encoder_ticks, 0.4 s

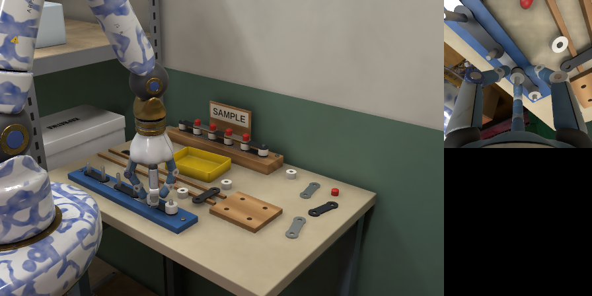R joints -5 16 -17 142 17 24 43, 340 -45 38, 1 4 -100, 34 -94 -3, 31, tips 0 -24 146, 20 12 146, -20 12 146. Torso joints 516. Base. Camera -257 -718 536, 71 58 -40, 63 -77 0
1994,2225,1855,3662,2238,2323,2537,31,0,-24,146,20,12,146,-20,12,146,516,0,0,2048

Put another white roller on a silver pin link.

1955,2147,1816,3646,2162,2410,2610,33,0,-24,146,22,13,147,-21,13,147,516,0,0,2048
